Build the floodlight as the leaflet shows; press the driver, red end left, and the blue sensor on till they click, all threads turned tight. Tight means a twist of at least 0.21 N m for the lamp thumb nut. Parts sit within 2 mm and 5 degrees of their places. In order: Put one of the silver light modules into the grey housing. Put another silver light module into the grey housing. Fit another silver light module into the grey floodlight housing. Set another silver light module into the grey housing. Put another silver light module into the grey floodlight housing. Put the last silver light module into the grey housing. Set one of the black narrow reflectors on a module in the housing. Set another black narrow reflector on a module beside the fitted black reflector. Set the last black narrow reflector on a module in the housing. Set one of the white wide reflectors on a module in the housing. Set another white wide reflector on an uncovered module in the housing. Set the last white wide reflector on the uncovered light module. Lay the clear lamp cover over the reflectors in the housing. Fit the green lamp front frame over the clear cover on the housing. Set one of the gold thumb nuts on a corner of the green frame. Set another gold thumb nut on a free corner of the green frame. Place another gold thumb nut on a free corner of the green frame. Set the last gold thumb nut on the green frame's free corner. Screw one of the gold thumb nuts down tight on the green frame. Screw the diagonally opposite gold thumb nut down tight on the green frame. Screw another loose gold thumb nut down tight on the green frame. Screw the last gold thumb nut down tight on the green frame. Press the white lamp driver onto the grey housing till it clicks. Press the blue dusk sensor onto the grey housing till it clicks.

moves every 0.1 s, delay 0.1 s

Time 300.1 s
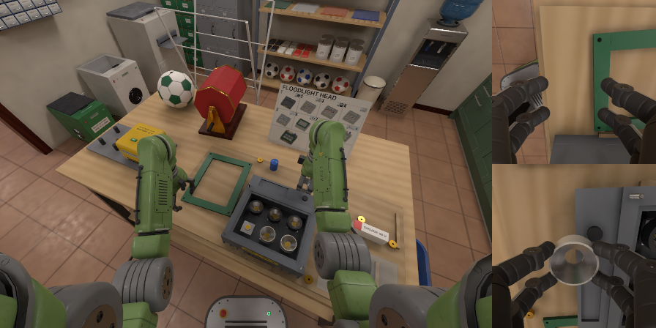C552 R560663355501600501459501409037t519474646i518526646m482526646r482474646e554621278 L444664339500600499541501591054t519535646i518465647m482465646r482536646e452621265 E500552

R453502469m501492498r501508498
R453502470t499506498i501492498m501492498r501508498
R453503470i501492498m501492498r501508498
R454503470i501492498m501492498r501508498
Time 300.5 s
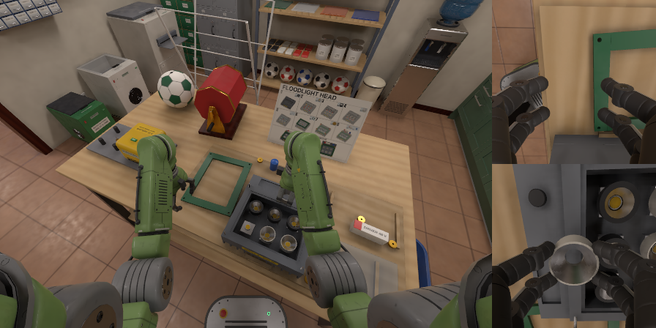C552 R538663341501600501459501409037t519474646i518526646m482526646r482474646e549624268 L444664339500600499541501591054t519535646i518465647m482465646r482536646e452621265 E500552

R454503469i501491498m501491498r501509498
R454503470t500507498i501489497m501490497r501510497
R456505471t500508498i501489497m501489497r501511497
R460508473i501489497m501489497r501511497
